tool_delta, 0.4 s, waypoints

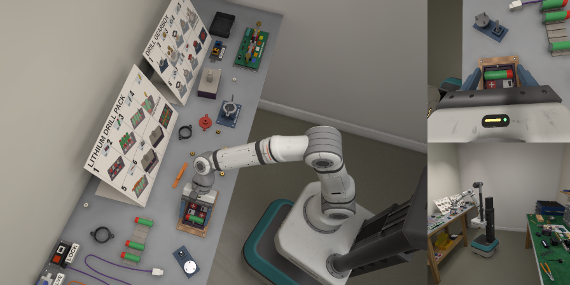R -15 1145 322, -17 79 -59, -96 0 29, 81. Camera 1187, 4 88 48, 100 -5 0

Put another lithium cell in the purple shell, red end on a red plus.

R548530483501500499509
